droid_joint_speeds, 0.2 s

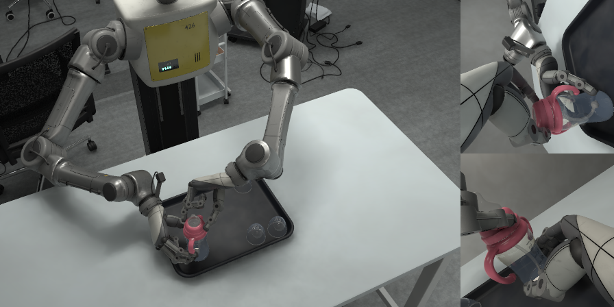R joints 33 51 -25 101 -151 42 -73, 744 -215 40, 55 71 -44, 79 -61 0, 49, tips 13 16 134, 26 81 136, 7 82 135, -11 47 60. L joints 103 18 -121 53 26 49 16, 738 -204 139, 48 -60 -64, 78 63 -2, 30, tips 13 -17 134, 15 -79 136, 7 -48 68, -11 -46 61. Torso joints 659. Camera 1475 -445 1207, -62 29 -73, 43 90 -1

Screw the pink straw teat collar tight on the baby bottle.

[0.00, 0.00, 0.00, 0.00, 0.00, 0.00, 0.00, 0.67, 0.000, 0.000, 0.000, 0.000, 0.000, 0.000, 0.000, 0.000, 0.000, 0.000, 0.000, 0.000, 0.00, 0.00, 0.00, 0.00, 0.00, 0.00, 0.00, 0.70, -0.002, 0.010, 0.000, -0.001, -0.011, 0.001, 0.000, 0.000, 0.000, 0.000, 0.000, 0.000, 0.000]
